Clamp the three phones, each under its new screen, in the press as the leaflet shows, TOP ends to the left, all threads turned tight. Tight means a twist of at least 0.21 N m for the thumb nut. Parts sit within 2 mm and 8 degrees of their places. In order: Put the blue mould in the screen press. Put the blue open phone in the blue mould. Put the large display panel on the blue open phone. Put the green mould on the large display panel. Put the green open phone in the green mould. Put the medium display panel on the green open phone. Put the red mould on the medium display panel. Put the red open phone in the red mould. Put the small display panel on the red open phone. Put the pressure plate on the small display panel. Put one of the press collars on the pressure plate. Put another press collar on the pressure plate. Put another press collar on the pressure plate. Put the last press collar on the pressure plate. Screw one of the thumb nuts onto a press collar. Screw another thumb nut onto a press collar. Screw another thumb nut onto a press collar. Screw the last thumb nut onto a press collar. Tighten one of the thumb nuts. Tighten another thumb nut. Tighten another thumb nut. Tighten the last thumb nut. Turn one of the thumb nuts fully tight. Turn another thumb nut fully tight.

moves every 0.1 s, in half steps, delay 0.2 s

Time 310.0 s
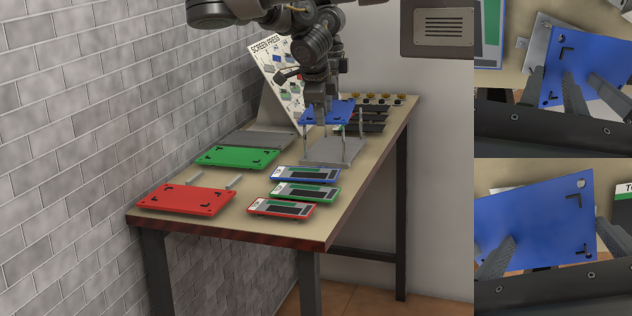C520 R554610637498600494532506594110e578518692 L543609607513592538529460587027e485526548

R505498487495506502500
hold
hold
hold
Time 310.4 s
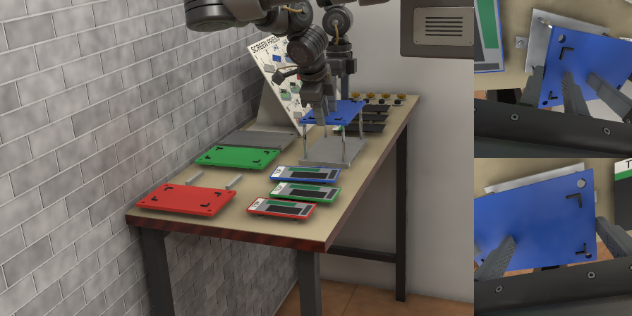C520 R557610635497600494542506591110e578518692 L543609607517591537538459583027e484527546

R496502495 L505502516504502500500
R496506503496502503500 L504506522
R496510500 L505508521
R496510495 L506508514504502497500
R496510491 L506508510
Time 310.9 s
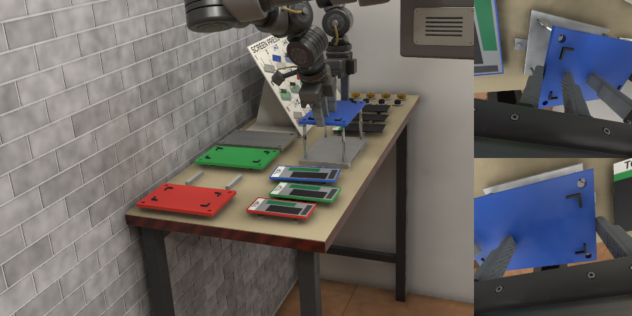C520 R557610636497600494542506590110e579518693 L543610608517591537539460583027e484528547

R495508488 L505508507
R495504488
hold
hold
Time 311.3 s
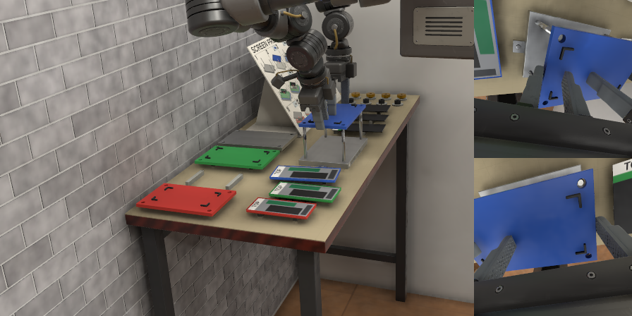C520 R557613637497600494543506590110e579521693 L543613609518591536539460583027e485530547

R496514491 L506512510e504512502
R495530488 L504530509e504526497
R495542488 L505542507
R495546488 L504546509
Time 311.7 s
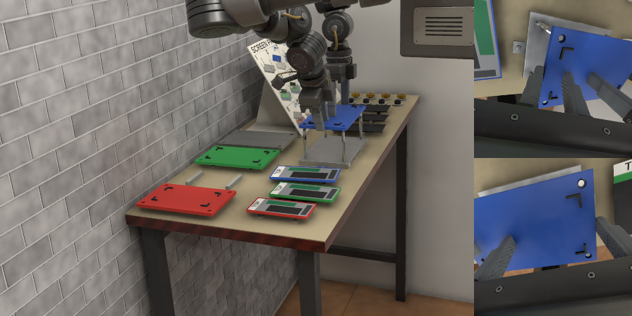C520 R557614637497600494543506590110e579522693 L543614609518592536539460583027e485530547

R495550488 L507548508
R497548489 L507548508
R497546489 L506544510
R495542488 L504540509
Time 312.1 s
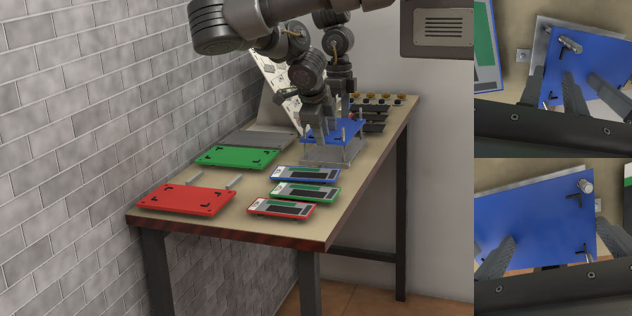C520 R557624637497600494543506590110e579530692 L543624609518592536539460583027e486539545

R494532490 L504530509
R495520488 L507518508
L507508508
hold
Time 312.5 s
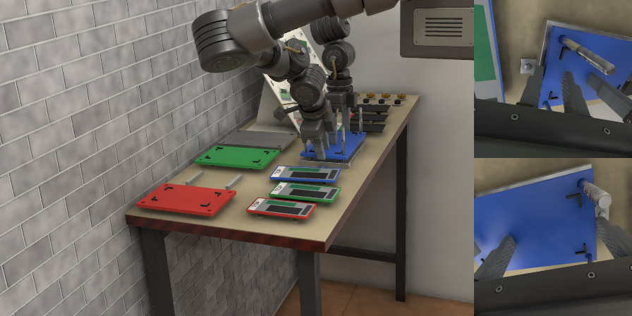C520 R557633637497600494543506590110e580537691 L543633609518591536539460583027e488546543

hold
R494498490
hold
R497498496 L503496504
R503498504 L500496496
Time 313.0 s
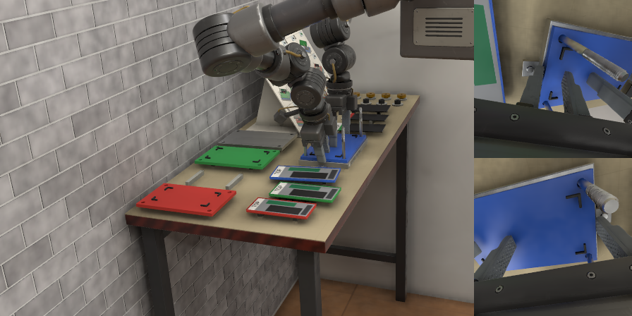C520 R557634637497600494543506590110e580538691 L543634609518591536539460583026e488547543

R504498509 L497496492
L497498492
hold
hold
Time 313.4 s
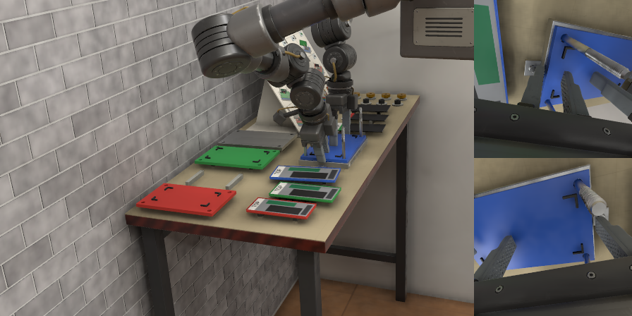C520 R558634638496600493543508590110e582538693 L543634608518591538539458582025e488548541

hold
R504476509500500500497 L499492497
R511456522e509460521 L498484495
R521454550e529452540 L495474493
